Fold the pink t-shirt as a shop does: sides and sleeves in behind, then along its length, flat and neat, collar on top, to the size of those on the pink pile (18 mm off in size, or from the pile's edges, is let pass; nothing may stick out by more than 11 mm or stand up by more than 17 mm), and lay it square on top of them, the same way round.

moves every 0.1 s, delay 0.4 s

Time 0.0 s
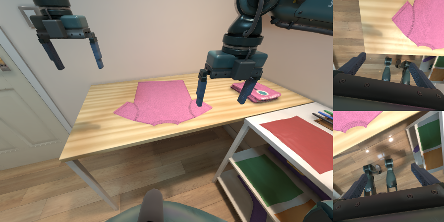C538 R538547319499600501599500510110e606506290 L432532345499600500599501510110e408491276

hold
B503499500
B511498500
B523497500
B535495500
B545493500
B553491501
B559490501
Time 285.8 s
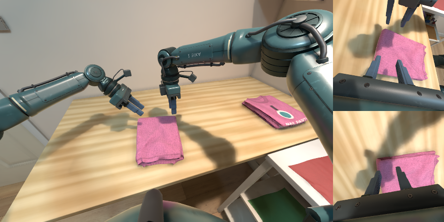C538 R507582355508599491517490402038e557511311 L474581353568573500510490401039e397548289

R493516508498500500500 L503516507498500499500
R494513506 L503513506498500499500
R497508503499500500500 L501508504
hold
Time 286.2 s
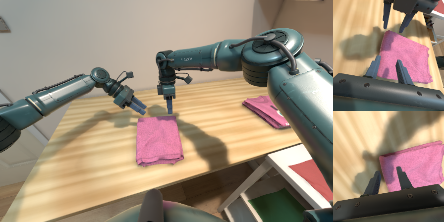C538 R503586360507599487509487401041e551518313 L476586357571570497509487401039e402551293

hold
hold
L500500500
L500501500
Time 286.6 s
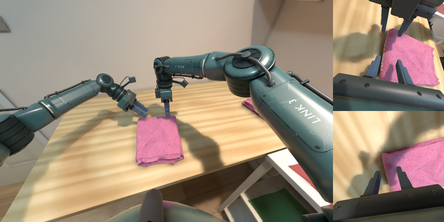C538 R501592362507599485508484402041e545525314 L477591360572569495508484402039e406554294

R500504500 L500504500
R500508500501500500500 L500508500501499500500
R500511500 L500511500
R500512500 L500512500
R500513500501499501500 L501512500501500500500e500502500
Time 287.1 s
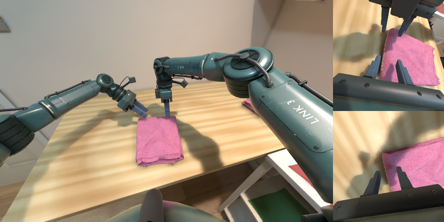C538 R501592362507599485508484402041e545525314 L477591360572569495508484402039e406554294

R501513500 L501513500
R501511501501500500500 L500511500
R500510500 L500509500
L500505500
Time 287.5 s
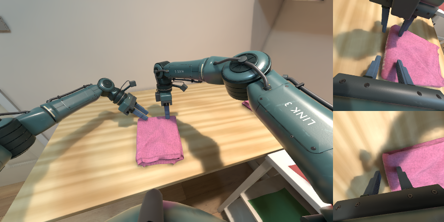C538 R501597362507599486508485401041e545526315 L477596360572569496509485402039e406556294

R500502500 L500502500501500500500
hold
hold
hold
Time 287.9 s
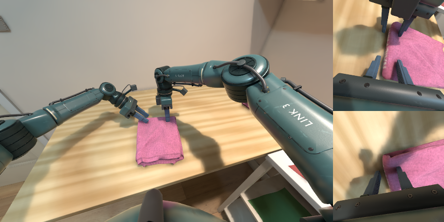C538 R501601362507599487509486401041e546528315 L477600360572569497509486401039e406557293

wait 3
R500502500 L500501500
R500503500 L500503500
R500503500 L500504500
R500503500 L500503500
R500503500 L500503500
R500503500 L500503500
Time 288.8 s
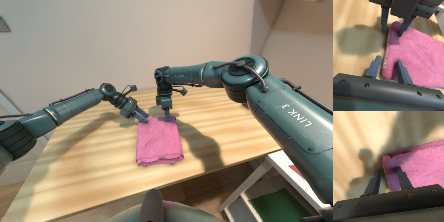C538 R501601362507599487509486401041e546529315 L477601360572569497509487401039e406558293

L500503500
L500503500
hold
hold
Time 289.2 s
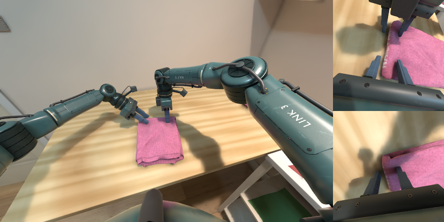C538 R501602362507599487509486401041e546529315 L477602360572569497509487401039e406558293

hold
R500502500500500500495 L500503500499500500496
R500503498 L500503499
R500503497499500500492 L500503498498500501495
R500502498 L500503498498500501500
R500503498498500500493 L500503498498500500494
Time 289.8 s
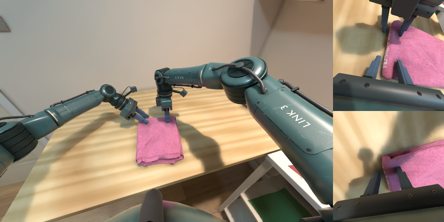C538 R501602362507599487509486401041e546530315 L477602360573569497509487401040e406559293

R500502498498500500500 L501503497498500500500
R500503498498500500496 L500504497497500500495
R500503498497500500500 L500504497496501500500
R501503498496500499494 L500504498496500500495
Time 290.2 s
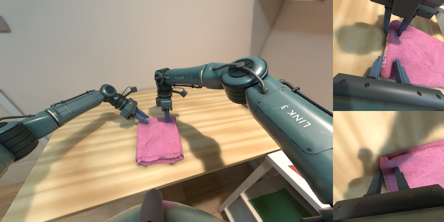C538 R501603362506599486509485402032e546529315 L477602359573569496509484402031e406559294

R501503497496500499500 L500504497496500501500
R500503496496500499494 L500504497496500501494
R500503497495500500500 L500503497495500500500
R500503497495500500495 L500504497495500500495
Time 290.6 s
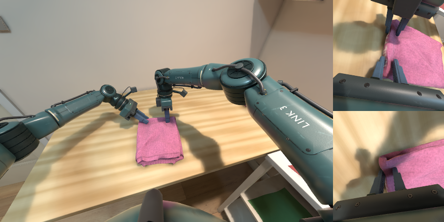C538 R501602361506598482509482402022e545530315 L477602358573568493509480402021e407559294

R501503496495500499500 L500504497495501500500
R501503497495500499496 L500504497495501501496
R500503498496500499500 L501504497495501501500
R501504499497500499500 L500504498
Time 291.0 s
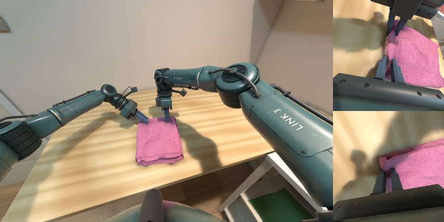C538 R501602360507597476509476403014e543533315 L477602357574567489509475404013e408559294

R501503499 L500504498498500501500
hold
hold
R501504500
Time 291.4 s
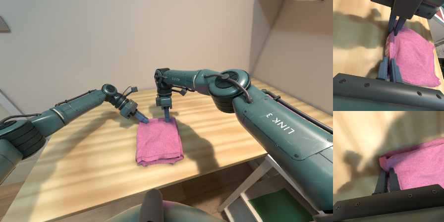C538 R501602359507595470508469405007e540536315 L477602357574566485508468405008e410559295

hold
R501503500
hold
L500504499
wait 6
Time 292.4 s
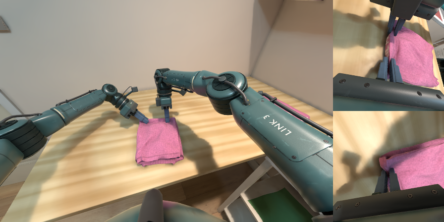C538 R501602358508595469508468406007e539537315 L477602357574566484509467406007e410559296

hold
hold
R501504500
hold
R501503499
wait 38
R501500499 L500500499
R501495498 L500496498
R501490497499500500500 L500491497
R500487496 L500487496
R500484496500500500500 L500484496501500500500
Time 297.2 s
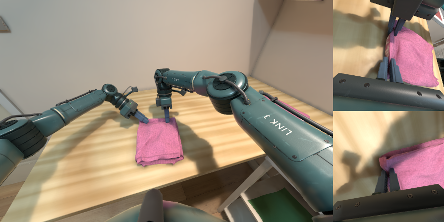C538 R501602358508595469508468406007e539537315 L477601356574566484509467406007e410559296

R501481495501500500500 L500481495
R501479494502500500500 L500479494502501500500
R501477494502500500500 L500477493502501500500
R501476493502500500500 L500476493502500500500e490487497
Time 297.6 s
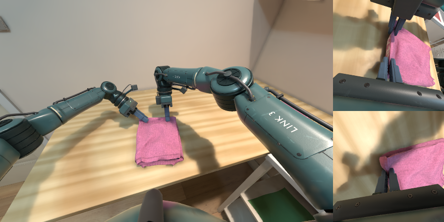C538 R502599357508594468508467406006e541534315 L477599355573566484509467406007e408557295

R501476493502500500500 L500476493502500500500
R500477493502500500500 L501476492502500500500
R501477493502500500500 L501476492502500500500
R501477492503500500500 L500476492503500500500
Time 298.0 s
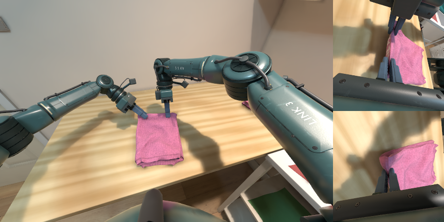C538 R502590354508595470509470405006e546526315 L478589353573567485508470405007e405554293

R501477492504500501500 L500477491505500500500
R500477492505500501500 L501477491505500501500
R501477492505500500500e510477490 L501477491505500501500e491487494
R501477491506500500500 L501477490505501500500e491486494
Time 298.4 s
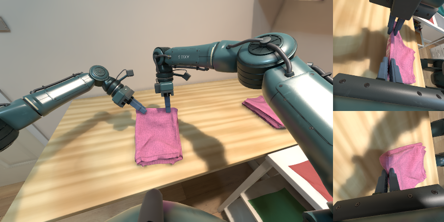C538 R502580351508596474509473404006e550517313 L478579349573567488509473404007e401549292

R501477491506500500500 L500477490506501500500
R501477491505500501500 L500477491506500500500
R501478491505500501500 L500477491505500500500
R500477491505500500500 L501477491506500501500
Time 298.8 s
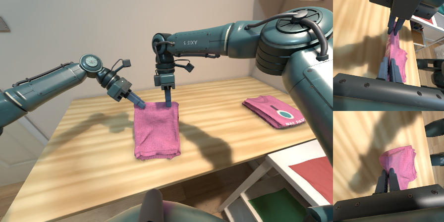C538 R502570348507598481509480402006e555508310 L478569346572569493509480402007e396545289

R500477491506500500500 L501477491506500501500
R500476491507500501500 L500476490507500500500
R499476492509500501500 L499476490509500500500
R497475492509500500500 L497475490510500501500
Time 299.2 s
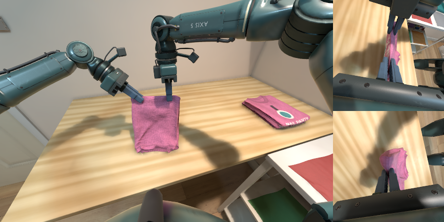C538 R503560344506599489509489401006e560500306 L478559342572569498509488401007e393540286

R496476491509500500500 L496476491509500501500e492488491
R496478493509500501500 L495478493508500501500e493487491
R494481495508500501500 L494481494508501501500
R490484496507500501500e494488488 L490484495507501500500
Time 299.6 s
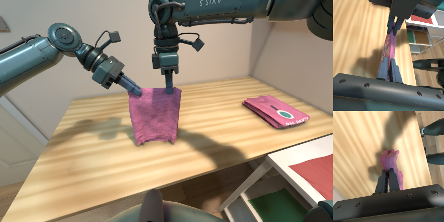C538 R503549340505600500509500400006e564493300 L479549338572570506509500400007e390536283

R486485496506500500500 L486486495506500500500
R483488496505500500490 L483489496505500500500
R481490497504500500500 L482490497505500501500
R482492498504500501500 L482492498504500501500
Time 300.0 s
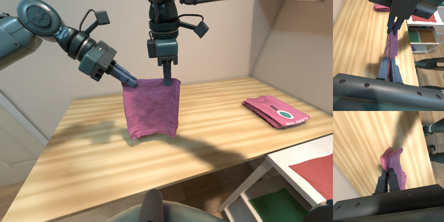C538 R501540337504599513509513401006e565486295 L476539334570569515509513401007e387532280

R483494498504500501500 L483494497503500500500
R485495498503500500500 L485496498503500500500
R487497499502500500500 L487497499
L493498499501500500500
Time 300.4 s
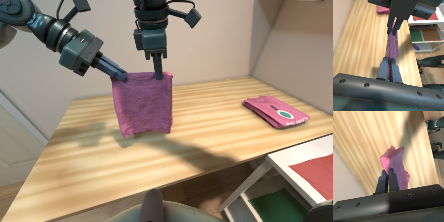C538 R494535335504598521509521403005e560483291 L470534332570568521508521403007e383531275

R498500500
R500500500501500500500
hold
hold
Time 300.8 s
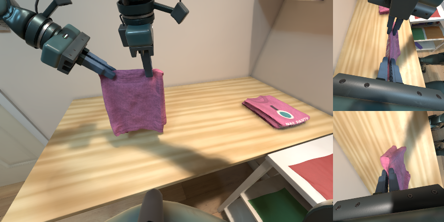C538 R488533334504597525509525404005e554482290 L463532331570568523508525403007e380532271

hold
hold
hold
hold
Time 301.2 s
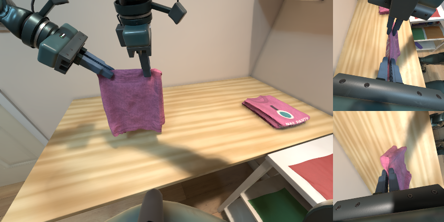C538 R487533334503596526509526404005e554482290 L463532331570567524508525404007e380532270

B501499498
B505495490
B511488475
B517480459
B523474446
L501501501 B526469437
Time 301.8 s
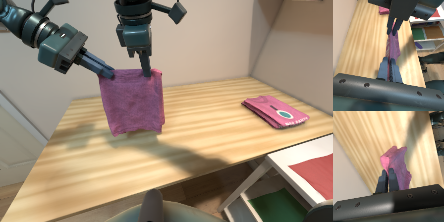C538 R487532334504596526509526404005e554482290 L463532331570567524509525404007e380532270

B528466431
B529465429
B528466430
B526469436
